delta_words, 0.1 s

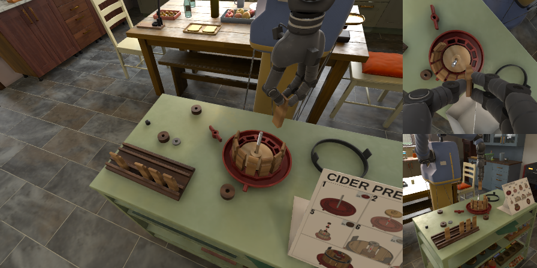R 193 352 405, 5 100 2, 95 -5 30, 3, tips 0 -15 176, 15 11 178, -15 11 178. Camera 652, -7 77 64, 100 9 0

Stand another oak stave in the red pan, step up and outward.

R right 31 down 42 near 1 cw 4 close 3t500516493i500489495m500489495
